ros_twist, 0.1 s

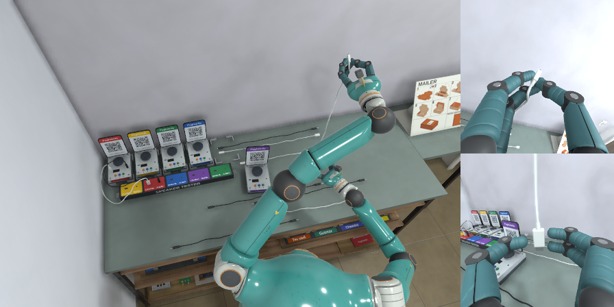R 609 -38 236, 69 72 4, 72 -69 0, 28, tips 0 -22 129, 12 22 130, -12 22 131. L 606 -54 752, 96 28 1, 24 -85 46, 0, tips 0 5 144, 12 -11 147, -12 -1 145. Base. Camera -253 173 1388, 59 10 -80, 16 -99 -1

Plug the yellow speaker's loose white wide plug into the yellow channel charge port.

right_twist: {linear: {x: 0.000, y: 0.000, z: 0.000}, angular: {x: 0.00, y: 0.00, z: 0.00}}
right_gripper: {position: 0.027}
right_thumb: {thumb_x: 0.000, thumb_y: 0.000, thumb_z: 0.000}
right_index: {index_x: 0.000, index_y: 0.000, index_z: 0.000}
right_middle: {middle_x: 0.000, middle_y: 0.000, middle_z: 0.000}
left_twist: {linear: {x: 0.000, y: 0.000, z: 0.000}, angular: {x: 0.00, y: 0.00, z: 0.00}}
left_gripper: {position: 0.001}
left_thumb: {thumb_x: 0.000, thumb_y: 0.000, thumb_z: 0.000}
left_index: {index_x: 0.000, index_y: 0.000, index_z: 0.000}
left_middle: {middle_x: 0.000, middle_y: 0.000, middle_z: 0.000}
cmd_vel: {linear: {x: 0.000, y: 0.000}, angular: {z: 0.00}}
